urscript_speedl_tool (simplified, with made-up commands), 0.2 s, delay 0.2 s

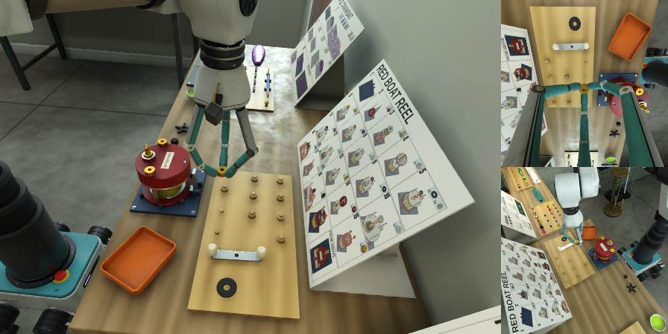R -29 379 401, -1 100 0, -83 -1 55, 15, tips 0 -14 199, 12 7 199, -12 6 199. Base. Camera 530, 4 68 73, 100 -6 0

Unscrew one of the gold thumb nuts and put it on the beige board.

speedl(in_tool([-0.005, -0.012, 0.175, 0.00, 0.01, 1.62]), a=5)
rq_move(255)
set_thumb([0.000, 0.000, 0.000])
set_index([0.000, 0.000, 0.000])
set_middle([0.000, 0.000, 0.000])
set_base([0.000, 0.000, 0.00])
